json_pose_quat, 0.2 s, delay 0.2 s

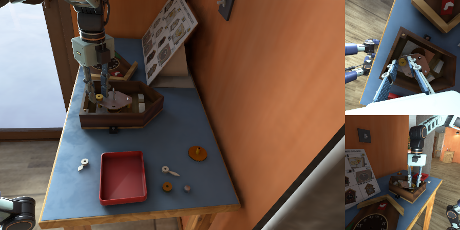R 453 249 70, 0 -1 -100, 86 52 0, 34. Camera 426 -377 540, 32 68 -66, 94 -32 13
{"arm": {"position": [0.453, 0.249, 0.070], "rotation": [0.002, 0.492, 0.870, -0.004], "gripper": 0.034}}

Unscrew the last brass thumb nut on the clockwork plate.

{"arm": {"position": [0.454, 0.249, 0.071], "rotation": [0.001, 0.449, 0.893, -0.004], "gripper": 0.001}}
